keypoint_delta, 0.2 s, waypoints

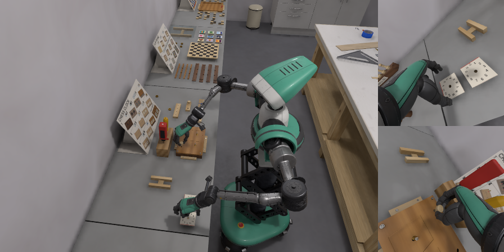R -38 1216 1163, -3 100 -1, -92 -3 -39, 14, tips 15 33 124, 23 61 125, 6 62 125, -10 43 56, -22 41 51. L 1 1212 695, 0 100 0, 99 0 -13, 84, tips 15 3 125, 24 -96 125, 6 -96 125, -10 -40 66, -21 -39 60. Base. Camera 2155, 0 68 73, 100 -1 0

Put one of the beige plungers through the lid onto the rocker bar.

R500505501488500493513500504t501513496i499492498m500494497r500500500l501500500 L500500500496500501504500500t500500500i500500500m500500500r500499499l500500500 B500500500
